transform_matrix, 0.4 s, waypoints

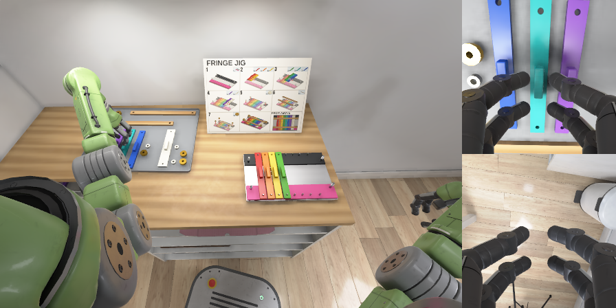R 423 -484 95, 0 0 -100, 91 42 -1, 18, tips 18 -17 147, 18 17 146, -18 17 146, -18 -17 146. L 499 568 58, 0 0 -100, -23 97 0, 19, tips 18 17 146, 18 -17 146, -18 -17 147, -18 17 147. Base. Camera 105 18 656, 58 14 -81, 24 -97 0
right matrix: -0.424 0.905 -0.005 0.423 0.905 0.424 -0.002 -0.484 0.000 -0.005 -1.000 0.095; gripper: 0.018; thumb: 0.018 -0.017 0.147; index: 0.018 0.017 0.146; middle: -0.018 0.017 0.146; ring: -0.018 -0.017 0.146
left matrix: -0.974 -0.229 -0.001 0.499 -0.229 0.974 0.001 0.568 0.000 0.001 -1.000 0.058; gripper: 0.019; thumb: 0.018 0.017 0.146; index: 0.018 -0.017 0.146; middle: -0.018 -0.017 0.147; ring: -0.018 0.017 0.147
base: 0.000 0.000 0.000

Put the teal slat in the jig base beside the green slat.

right matrix: -0.424 0.905 -0.005 0.423 0.905 0.424 -0.001 -0.483 0.001 -0.005 -1.000 0.095
left matrix: -0.973 -0.229 0.000 0.500 -0.229 0.973 0.001 0.568 0.000 0.001 -1.000 0.031; index: 0.018 -0.018 0.147
